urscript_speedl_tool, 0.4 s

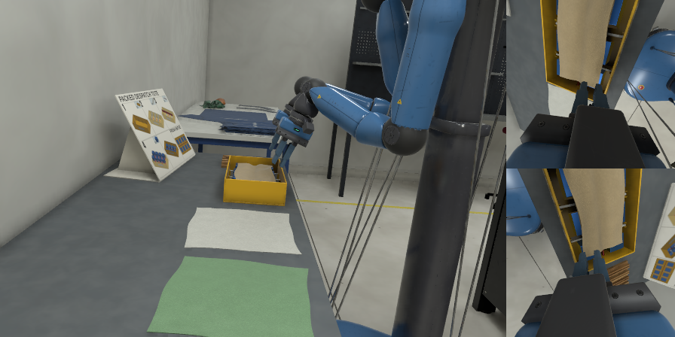R 95 275 1374, -37 93 0, -93 -37 -1, 14. L 96 274 1188, -37 93 0, 93 37 1, 14. Base. Camera 1193, 2 25 97, 100 -7 0

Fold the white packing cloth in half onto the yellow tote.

speedl(in_tool([-0.001, 0.005, -0.010, 0.01, 0.00, 0.00]), a=5) # right
rq_move(216) # right
speedl(in_tool([0.001, -0.004, -0.009, -0.01, 0.00, 0.00]), a=5) # left
rq_move(216) # left
set_base([0.000, 0.000, 0.000])
